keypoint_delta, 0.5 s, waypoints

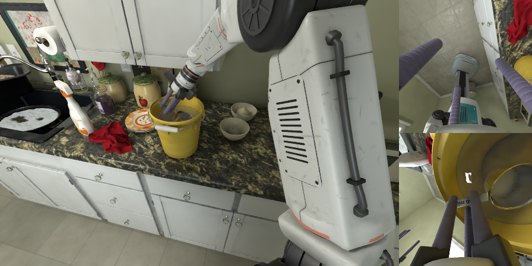R -131 358 583, -58 81 -3, 66 50 55, 29. L -546 206 320, 0 100 0, 39 0 92, 116. Camera 571, 0 64 77, 100 0 0

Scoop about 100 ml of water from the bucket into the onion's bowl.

R500473500520515516481486483 L500500500
